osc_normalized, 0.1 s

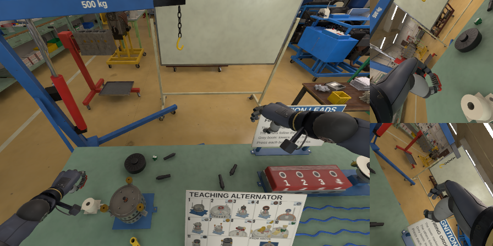R 501 -300 1203, 40 -7 -92, 80 51 31, 39, tips 15 20 124, 24 74 126, 6 74 126, -10 40 66, -21 39 60. L 419 461 940, 32 21 -92, -94 20 -28, 16, tips 15 -25 124, 16 -66 125, 6 -45 63, -10 -43 56, -22 -42 50. Base. Camera 130 -3 1603, 70 -2 -72, -3 -100 0

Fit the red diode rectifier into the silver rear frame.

[0.000, 0.000, 0.000, 0.000, 0.000, 0.000, 0.19, 0.000, 0.000, 0.000, 0.000, 0.000, 0.000, 0.000, 0.000, 0.000, 0.000, 0.000, 0.000, 0.000, 0.000, 0.000, -0.020, -0.076, 0.035, 0.022, 0.018, -0.123, 1.00, 0.000, 0.000, 0.000, 0.000, 0.000, 0.000, 0.000, 0.000, 0.000, 0.000, 0.000, 0.000, 0.000, 0.000, 0.000, 0.000, 0.000, 0.000]
